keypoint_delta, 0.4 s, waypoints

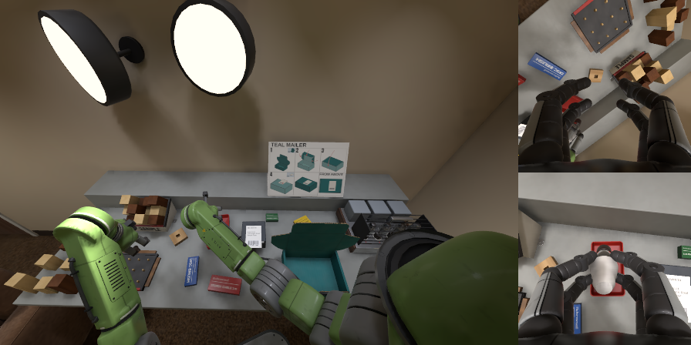R -220 679 466, -8 82 57, 99 0 13, 17, tips 18 -17 145, 18 16 145, -18 16 145, -18 -18 145. L -433 571 294, -22 90 38, -77 -40 50, 39, tips 19 27 147, 18 -28 147, -18 -28 146, -18 27 147. Base. Camera 870, 0 67 74, 100 0 0

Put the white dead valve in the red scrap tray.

R506585506513490517484490513t498523488i506466481m506466481r505536479 L500500500500500500499500500t500500500i500501500m500500500r500500500 B500500500
